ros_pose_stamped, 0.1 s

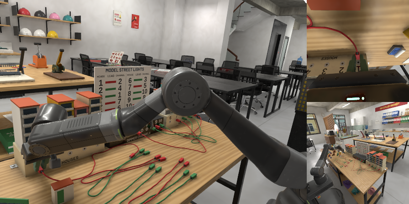R 723 461 52, 50 1 -87, -1 100 0, 12. Base. Camera 49 663 466, 66 -71 -26, -71 -70 8
pose: {position: {x: 0.7227, y: 0.4611, z: 0.0524}, orientation: {x: -0.005, y: 0.966, z: 0.002, w: 0.257}}
gripper: {position: 0.0117}
base: {forward: 0.0000, left: 0.0000, turn_left: 0.000}

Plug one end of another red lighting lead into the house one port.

pose: {position: {x: 0.7257, y: 0.4602, z: 0.0561}, orientation: {x: -0.001, y: 0.965, z: 0.001, w: 0.261}}
gripper: {position: 0.0000}
